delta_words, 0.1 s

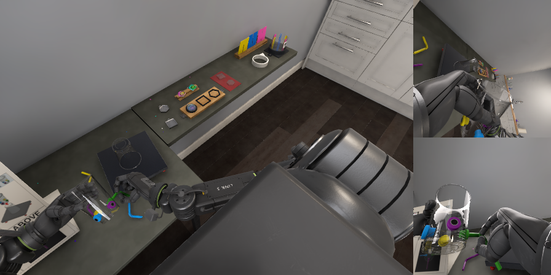R -250 542 198, -86 45 -21, -40 -36 84, 0, tips 13 30 90, 16 44 91, 6 37 52, -9 36 47, -18 35 43. L -293 481 170, 92 -24 30, 17 -45 -87, 59, tips 16 1 105, 17 -72 107, 3 -68 106, -10 -70 102, -23 -72 92. Base. Head -41 54. Camera 702, 0 81 58, 100 0 0

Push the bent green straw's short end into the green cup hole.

R right 1 down 3 away 6 tipaway 0t502512495i504485486m500500500r500499500l500500500 L down 1 away 2 ccw 1 close 16t492457494i501516499m501515496r500499500l500500500 B500500500 E501500
